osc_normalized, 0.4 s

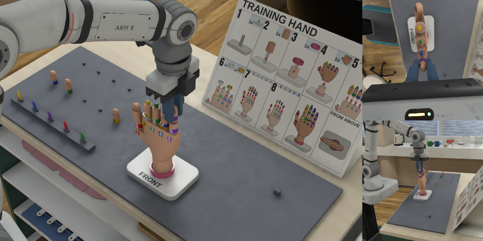R 514 25 1104, 0 1 -100, 97 23 0, 17. Camera -10 -684 1906, 44 58 -68, 79 -61 0

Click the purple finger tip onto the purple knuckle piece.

[-0.002, -0.001, -0.084, -0.011, 0.003, 0.014, 1.00]
